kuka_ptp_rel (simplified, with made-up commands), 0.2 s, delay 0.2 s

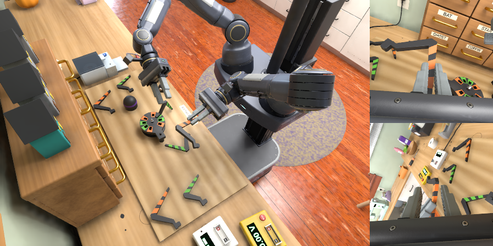R joints 28 46 54 89 16 40 147, 555 22 234, 15 92 -36, 55 -38 -74, 30. L joints 8 45 43 137 34 -90 144, 493 104 160, 97 6 -23, 12 -97 21, 9. Torso joints 513. Base. Camera 769 497 821, -31 -49 -82, -85 53 0

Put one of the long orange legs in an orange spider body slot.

R: PTP_REL {A1 -0.10, A2 0.07, A3 -0.08, A4 -0.21, A5 0.11, A6 0.00, A7 0.16}
L: PTP_REL {A1 0.08, A2 -0.15, A3 -0.08, A4 -0.58, A5 -6.01, A6 0.78, A7 0.48}
L: GRIP(0.0)
